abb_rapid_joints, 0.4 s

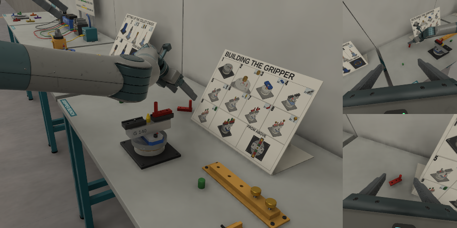R joints 76 11 -88 73 -142 58 62, 850 35 891, 69 16 -71, 23 -97 0, 99. L joints 54 71 -8 144 -94 93 40, 481 332 1194, 71 -24 -66, -36 -93 -4, 128. Torso joints 702. Base. Camera 229 -941 1353, 45 78 -43, 87 -50 0
T_ROB_R: MoveAbsJ [75.9,11.2,-88.3,72.9,-141.9,58.1,62.0], vmax, fine, tool0;
T_ROB_R: g_MoveTo 99.2;
T_ROB_L: MoveAbsJ [53.6,70.7,-7.7,144.3,-94.3,93.3,40.3], vmax, fine, tool0;
T_ROB_L: g_MoveTo 128.0;
Set_torso [701.7];
Set_base [0.0,0.0,0.0];

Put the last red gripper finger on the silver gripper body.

T_ROB_R: MoveAbsJ [75.3,10.5,-88.5,71.3,-142.2,57.4,61.7], vmax, fine, tool0;
T_ROB_L: MoveAbsJ [53.5,70.7,-7.6,144.3,-94.3,93.2,40.2], vmax, fine, tool0;
